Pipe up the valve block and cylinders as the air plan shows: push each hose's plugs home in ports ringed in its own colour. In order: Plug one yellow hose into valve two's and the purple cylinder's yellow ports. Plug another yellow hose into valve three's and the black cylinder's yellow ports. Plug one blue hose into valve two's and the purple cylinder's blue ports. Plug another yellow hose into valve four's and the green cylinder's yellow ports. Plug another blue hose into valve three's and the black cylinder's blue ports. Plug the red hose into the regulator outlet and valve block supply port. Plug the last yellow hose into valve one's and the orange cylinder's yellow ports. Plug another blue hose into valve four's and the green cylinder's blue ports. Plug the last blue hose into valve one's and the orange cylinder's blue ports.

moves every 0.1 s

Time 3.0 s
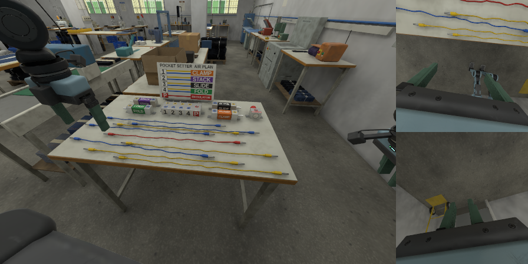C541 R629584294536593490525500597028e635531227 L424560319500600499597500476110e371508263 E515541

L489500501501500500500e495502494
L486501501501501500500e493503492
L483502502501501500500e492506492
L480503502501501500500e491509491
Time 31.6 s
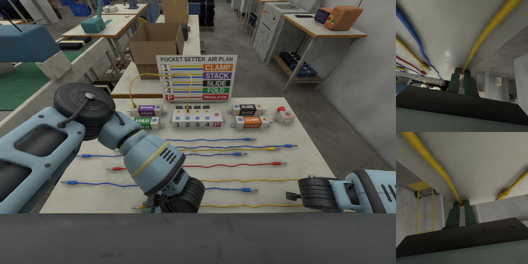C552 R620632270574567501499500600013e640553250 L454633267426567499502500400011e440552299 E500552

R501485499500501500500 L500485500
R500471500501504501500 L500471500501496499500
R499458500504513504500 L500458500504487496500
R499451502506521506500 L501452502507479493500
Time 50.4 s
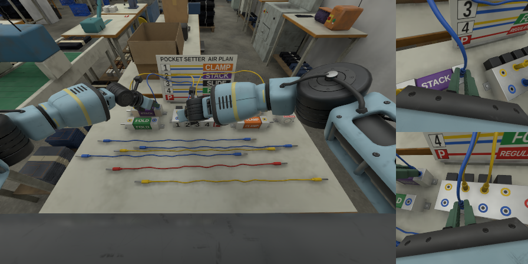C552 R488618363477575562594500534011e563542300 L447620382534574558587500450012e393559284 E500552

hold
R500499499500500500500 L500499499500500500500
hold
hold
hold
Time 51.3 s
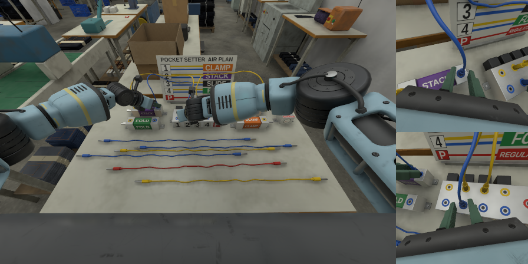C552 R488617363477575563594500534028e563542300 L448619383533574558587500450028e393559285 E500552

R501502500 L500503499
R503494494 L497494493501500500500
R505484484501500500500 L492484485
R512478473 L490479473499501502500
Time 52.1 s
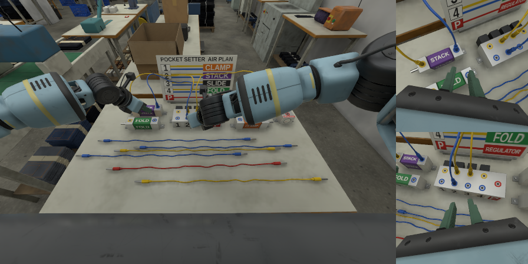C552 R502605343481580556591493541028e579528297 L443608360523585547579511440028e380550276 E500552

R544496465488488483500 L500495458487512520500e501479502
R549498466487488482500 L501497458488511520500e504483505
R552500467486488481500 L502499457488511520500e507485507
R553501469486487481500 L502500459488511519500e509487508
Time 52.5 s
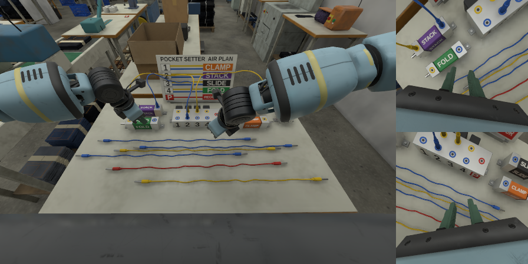C552 R523604328495592538578479559028e590517292 L443606342503596529563521425028e381541277 E500552

R553500471486487482500 L503500462489510518500e511488509
R555503472486487481500e528500487 L504502462489510518500e514490511
R556503473487487481500e530507488 L504501463489510518500
R555503474487488482500e527512489 L505503464489510517500
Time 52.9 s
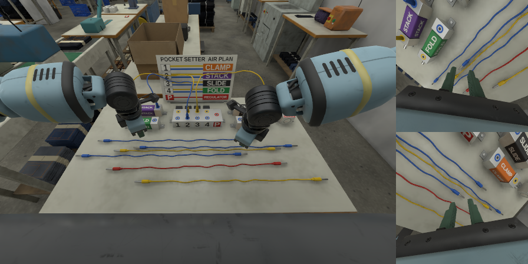C552 R547605316515596521558474577028e602515285 L444606325481597515545523414028e386537282 E500552

R556503475486488481500e527515489 L505503465489509517500
R556505476486487481500e528517488 L504504467490509517500
R557505477486487481500e524518488 L504504468490509516500
R557506477487487481500e525521487 L505505467490509516500
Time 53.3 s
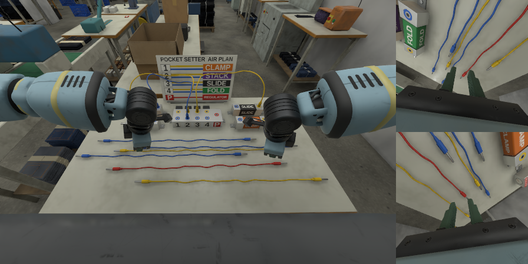C552 R571606306539592508535477591028e614521280 L446607311459591505528518406028e396535288 E500552

R557507478487487481500e522517487 L505506468490509516500e529498515
R557507480487488481500 L506507469491509516500e535492515
R556509480487488481500 L506509470491509516500e539492515
R555512481487487481500e518517488 L505512471490509516500e543495514
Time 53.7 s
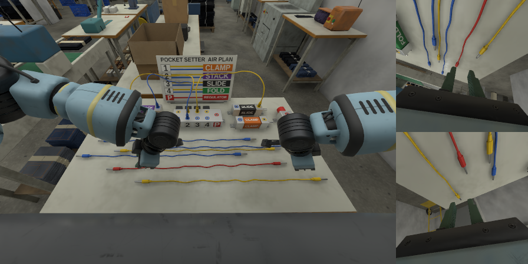C552 R596610297562578501512489599028e622527274 L448611297438579501510509401028e411533295 E500552

R554515483487488482500e517522486 L505515472490508516500e543506513
R547519485490491487500e517522484 L506517477493507512500e535516509
R535521489495495493500e518524481 L505521482495505508500e525520506
R522520493e514524484 L502521488497502504500
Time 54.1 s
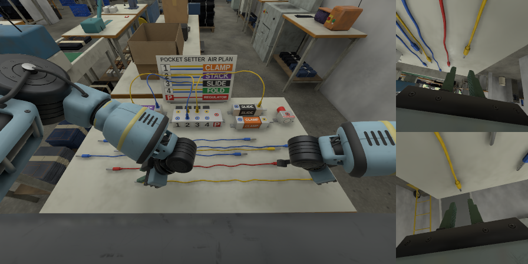C552 R614619291574567500500500600028e630537267 L450619288426567500500500400028e426538299 E500552

R511517497e507516492 L501517494
R504510499e500509499 L501510498
hold
L500501500
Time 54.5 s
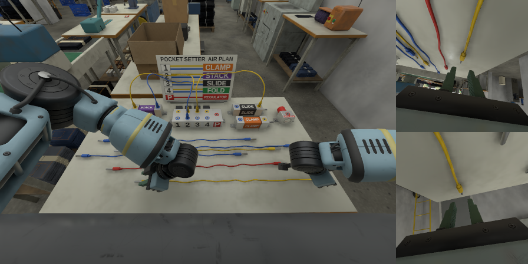C552 R616622291574567500500500600028e632541264 L450622287426567500500500400028e428542299 E500552

hold
R500501500
R500508501e499507501 L500506502
R500516501e498515502 L500515503500499500500
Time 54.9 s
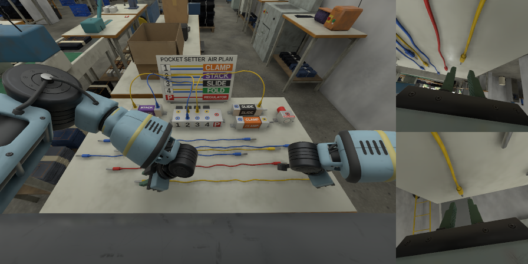C552 R616624291574567500500500600028e632542265 L450625288426567499501500400028e428543299 E500552

R500520501e496517504 L500520503
R500520501500499500500e495512506 L500520501500499500500
R500515500e496507505 L500514501
R500509500 L500508500
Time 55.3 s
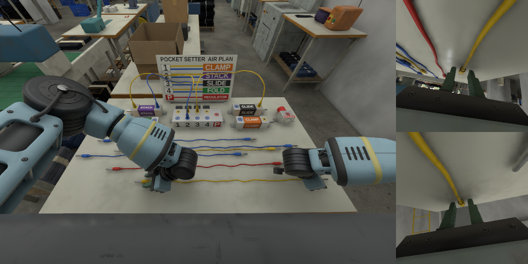C552 R616632291574567501499500600028e631547266 L450632288426567498502500400028e430548299 E500552

R500504500 L500504500
hold
hold
R500501500500500500472 L500500500500500500472
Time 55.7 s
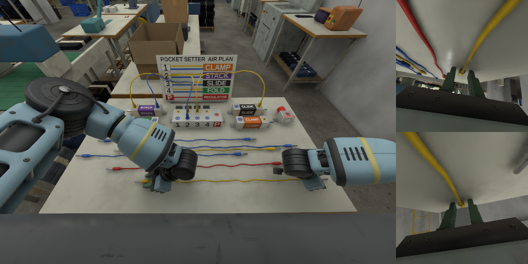C552 R616632291574567501499500600027e630548267 L450632288426567499502500400028e430549299 E500552

hold
hold
hold
R501500499 L500499500
R501491499 L500489500
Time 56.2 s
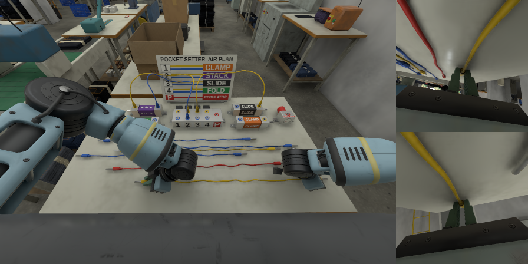C552 R616632291574567501499500600012e630548267 L450632288426567499502500400011e430549299 E500552

R500477500500502501500 L500476500500499500500
R499463500503509503500 L501464500503491497500
R499454500505518505500 L501455500506482494500
R499451503507523507500 L501451502507478493500e472464493
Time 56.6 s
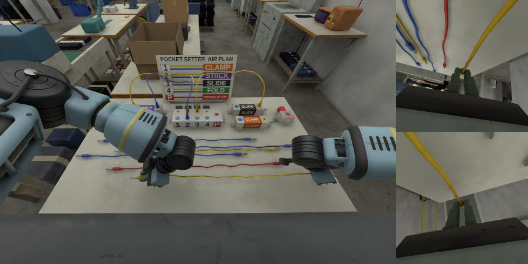C552 R616620291572570496508497600012e635542261 L451620288428570494511503401011e423539298 E500552

R498450508508524508500 L501450506507477492500e476453489
R498452515508524508500 L503452512507477491500e477453486
R497455521508523509500 L503454517508478491500e474463485
R497460527509522510500 L502459522509478490500e475476484
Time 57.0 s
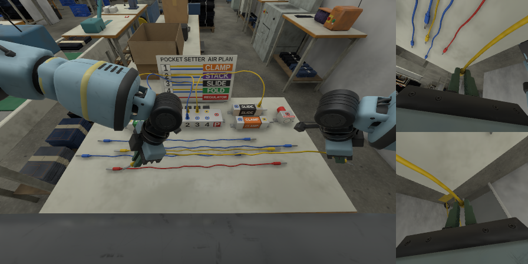C552 R614597297555581480548489587012e637535256 L452597293445581479549511413011e412521293 E500552

R496463533510521510500 L502463527509479489500
R491471540511521511500 L501471533510480489500
R483479546511520511500e486489521 L498479537511482489500
R472488547511517510500e480489527 L493487539511484489500
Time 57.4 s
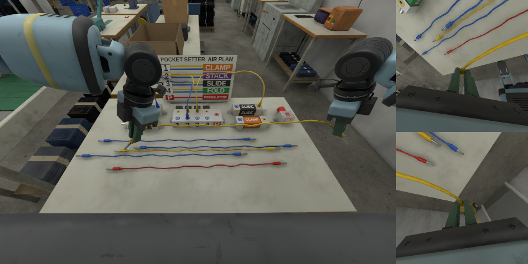C552 R610584314534592479575487565012e633530261 L452584307466592479574512434011e402516287 E500552

R460495545511515509500e478492529 L487495538510486489500
R452500542511512509500e476496530 L483500535509489490500
R449501539510510508500 L481500532509492491500
R448501536510508507500 L481500529509493493500
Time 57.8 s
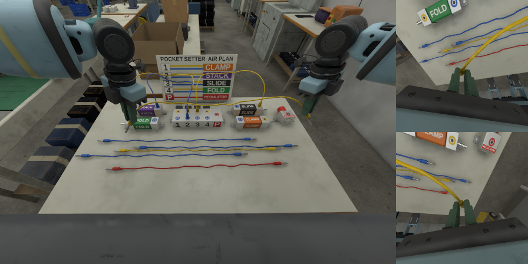C552 R591581332518598489588489547012e622527274 L446582322484598488586508450011e393518282 E500552

R446502534509507507500 L481500528509493493500
R445502533509506507500e470500524 L480501527509495493500
R445501531509506507500e469498522 L479501526509496493500
R445500530510505506500 L478500525509496493500
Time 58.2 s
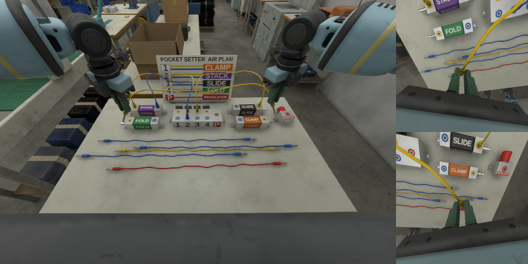C552 R567582347507600501593493537013e609527285 L437582334495600500591504458011e386521278 E500552

R445502529510504506500 L478501524508497493500
R443501529510504506500 L479499525510497493500
R444503529511503506500e464504517 L479502524510498494500
R444505528512502506500e466504513 L479505522511499493500
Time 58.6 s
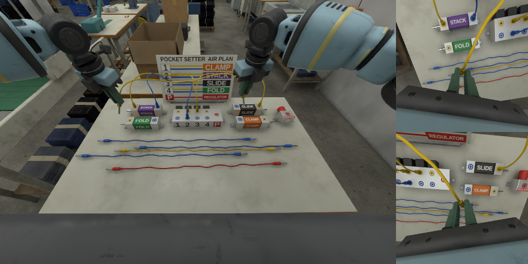C552 R542582360498599515595497530013e593529293 L427583345505599514593500462011e380525274 E500552

R444507527513502507500e466505512 L478507522512499492500
R444514526516501507500e470510510 L479513522515501492500
R447519525519500508500e478515507 L481519521518502491500
R462526519521499508500e494517503 L487527516520505490500
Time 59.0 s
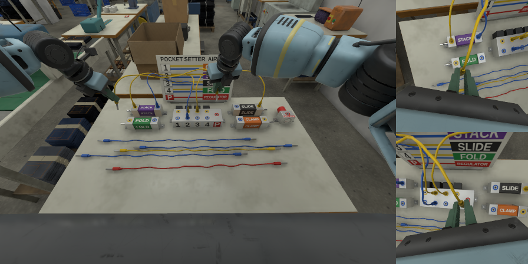C552 R518587372489592537596501528013e580533298 L419588354518592535592497461011e373532267 E500552

R479531512523497507500e512518498 L494532510522507491500
R491532505521495506500e517520498 L500533504520507493500
R497529502516495504500e516520497 L503530502516506495500
R500524501509497502500e510516497 L502525501509504497500
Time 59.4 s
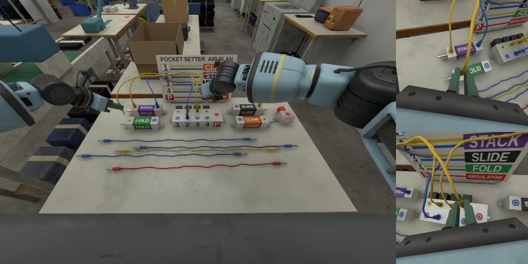C552 R512600375479576561594500533013e584541298 L417602357532576556587500451011e366542259 E500552

R500520500503498501500e503512499 L501520500
R500511500e500505500 L500511500
L500506499500500500500
hold
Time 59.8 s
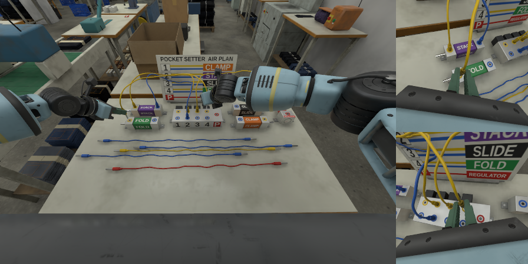C552 R512606375477574563594500535013e585544297 L417608357533574558587500450011e366544259 E500552

hold
hold
hold
R501506499502500500500 L501504502501500500500
R501510498 L502509503
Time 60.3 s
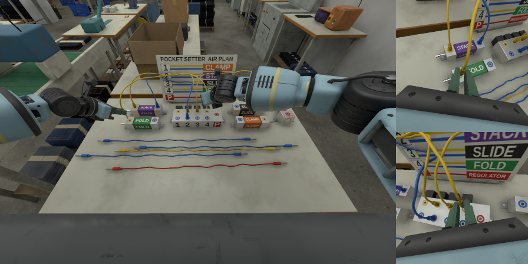C552 R512606375477574563594500535013e585545297 L417608358533574558587500450011e366545259 E500552

R501511498 L502511502501500499500
R500509499501500500500 L500509501
R500508500 L499507501
R500506500 L500506500
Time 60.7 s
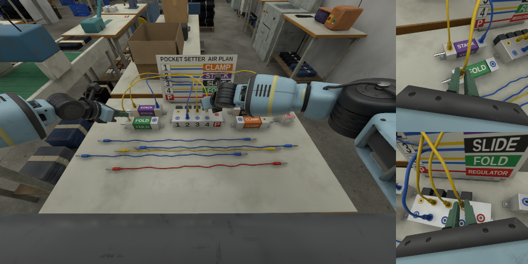C552 R512610375477573565594499534013e585548297 L418612358534573559587500450012e367546260 E500552

R500504500 L501504500
L500502500
hold
hold
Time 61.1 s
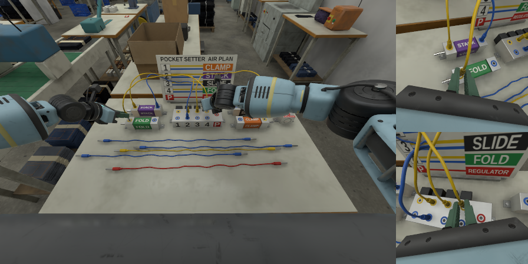C552 R512612375477573565594499534013e585548297 L418614358534573559587500450012e367547260 E500552

R501505500499500500500 L500505500499500500500
R501511500 L500511500
R501515500499501500500 L500514500498500501500
R502520500497501499500 L499519499
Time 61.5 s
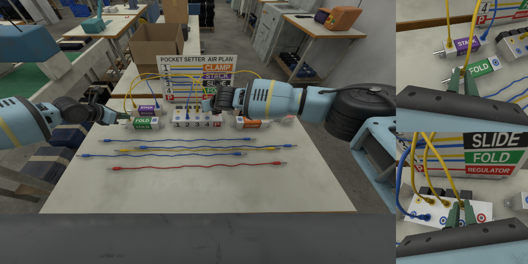C552 R512614375477573565594500534013e585550298 L418616359534574559587500450012e368548262 E500552

R502523500 L499521499496500501500
R502525500496500499500e494507501 L498524499
R503529500 L498527499495500502500
R503532500494501498500 L498526500494500502500
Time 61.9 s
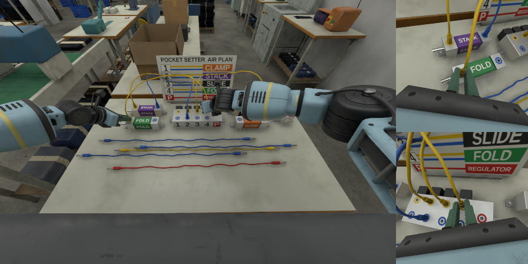C552 R512616377476572565594501534013e584551299 L417620360534574559587500450012e368550264 E500552

L498521499
hold
hold
hold
R503522499 L498522499
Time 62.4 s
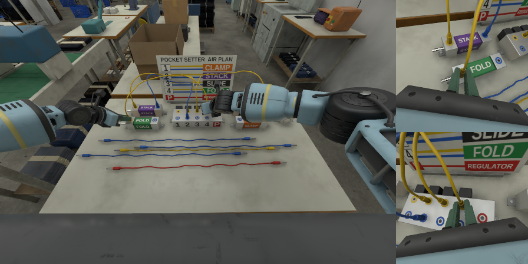C552 R512618376476572565594501534013e583553299 L417620360534574559587500450012e368550264 E500552

R503521499
R502516499496500498500 L499517499496500501500e503499504
R502510499497500498500 L499510499498500501500
R501504499498500498500 L500504500499500501500
R500498499500500499500 L501499500500500500500
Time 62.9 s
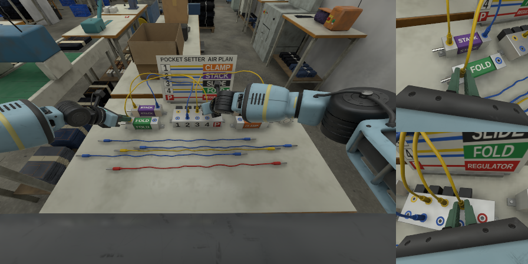C552 R512618375476573564594500534013e584552297 L418620358534573559587500450012e368549262 E500552

R500497499 L501497500
hold
hold
R500499499 L500499499
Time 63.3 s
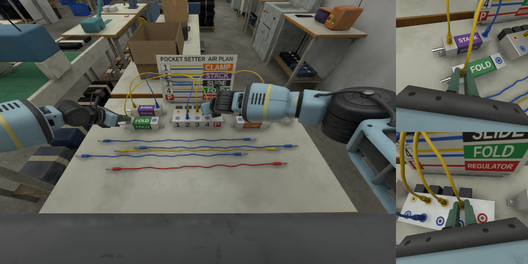C552 R512618375477573564594500534013e584552297 L418619358534574559587500450012e368549261 E500552

hold
hold
hold
R500499499500500500516 L500499499500500500516
hold
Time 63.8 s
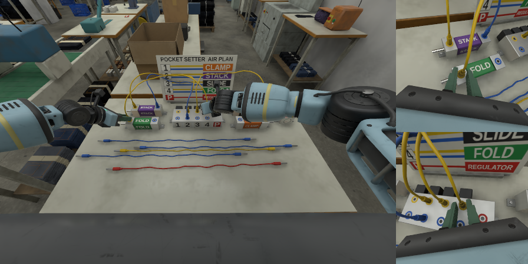C552 R512617375477573565594500534028e584552297 L418619359534573559587500450027e368549262 E500552

R501502498500500500500
hold
R502499497 L499499497
R505489488 L495489489
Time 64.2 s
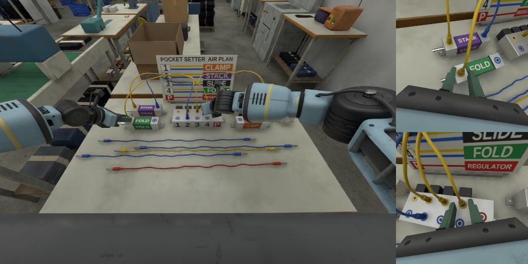C552 R513616374477573564594500534029e585552297 L417618357534574559587500450028e368548261 E500552

R508481479 L492482481499502503500
R510480475 L492483475494506511500
R514484473498498497500 L494487474490509517500
R519488473493494491500e518475494 L497491475488511520500
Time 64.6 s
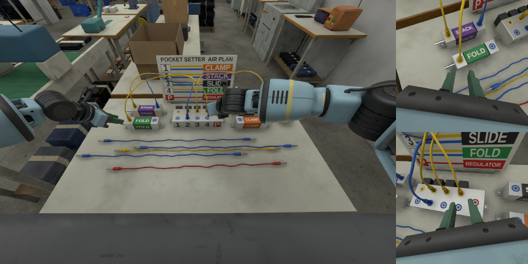C552 R518608363478575563593497536029e594546294 L414611347525584548581510442028e364544255 E500552

R525491472489490485500 L500493475488512521500
R530492471487487482500 L503495475488512520500
R535494471486486480500 L505496477488511520500e510485516
R539498474485486480500 L508499480489510519500
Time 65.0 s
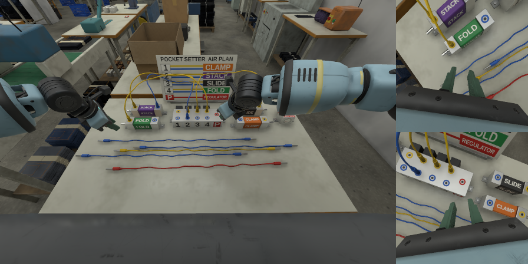C552 R532604350490589544582482555029e601534291 L415608336505595530564520426028e366538259 E500552

R541499477485487480500 L511501483490509517500
R543500478485487480500 L512504485490509516500
R544501480486487480500e506487494 L513503488490509516500
R546502482486486480500e504487495 L514504489490509516500
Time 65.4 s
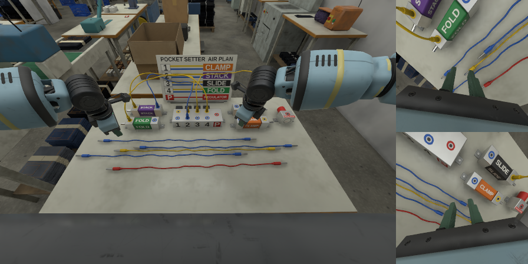C552 R551605341511596525562474574029e605528288 L421609330484597517548522415028e374535269 E500552

R546503485485486480500 L514505490490509516500
R546504486485487480500 L514507491490509517500
R545503487486487480500 L515506494491509517500
R546505488486487480500 L515508495490509517500e537497528
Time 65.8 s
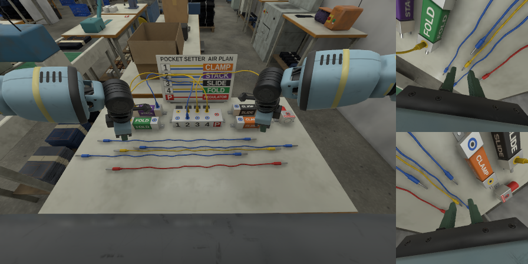C552 R571606335536593509537477590029e607525286 L427611326461592507530519407028e386533281 E500552

R546507490487487481500e503506500 L515508495490510516500e539499526
R545508491487487480500e504511500 L515508496490510517500e542503525
R544511491486487480500e503514501 L515510497489510518500
R542512494487487481500e503516501 L515511499489510518500
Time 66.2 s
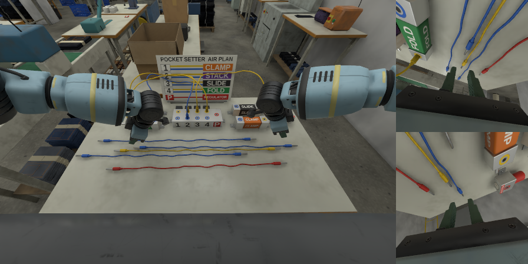C552 R590610331561579501513489599029e608530286 L433615325439579500511509401028e405534292 E500552

R539516494488488482500 L513513499490509517500
R533520495491491486500 L512514499493508513500
R524521497494494491500e503519500 L509514500495505508500
R513520499e504520499 L505513500498502504500
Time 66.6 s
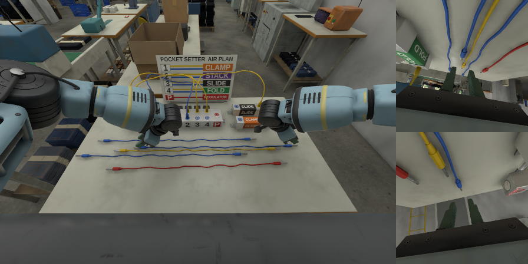C552 R603619329574567500500500600029e609537287 L438621325426567499501500400028e420540298 E500552

R505516499e503515499 L502510500
R501508500 L501504500500500500500
hold
L500500501
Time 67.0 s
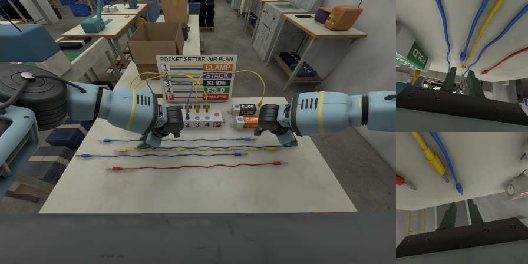C552 R604622329574567500500500600029e609541286 L438623325426567499501500400028e422542298 E500552

R500500500
hold
R500503500 L500503500500500500495
R500512500 L499510502
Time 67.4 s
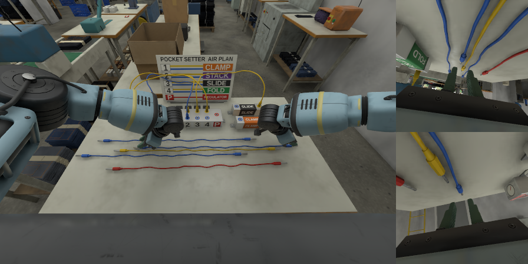C552 R604623329574567500500500600029e609541287 L438624326426567499501500400023e422543298 E500552

R499519501500499500500 L499516504500499500500
R499521501e498518501 L500519504
R500518501e499519500 L500517502
R501513500 L500511501
